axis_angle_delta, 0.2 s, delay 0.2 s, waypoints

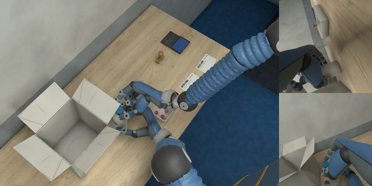R 764 -12 204, 36 67 -65, 88 -47 0, 22, tips 26 42 198, 28 109 200, 11 70 119, -18 65 106. L 759 -12 77, 82 47 -31, -50 87 1, 60, tips 26 -31 198, 36 -117 200, 7 -117 200, -22 -116 194. Camera 417 380 1329, 26 -40 -88, -80 -60 4

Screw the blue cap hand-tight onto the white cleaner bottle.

right position: 0.1 -0.2 0.1; rotation: 0.02 -0.01 1.00 19.6; gripper: 2.2; thumb: -0.1 0.0 0.0; index: -0.1 -0.1 0.0; middle: 0.0 0.0 0.0; ring: 0.0 0.0 0.0
left position: 0.0 0.0 0.0; rotation: -0.68 -0.39 0.62 0.4; gripper: 4.5; thumb: 0.2 -2.6 -0.5; index: 0.1 1.4 -0.3; middle: 0.0 0.9 -0.2; ring: 0.0 0.4 -0.1
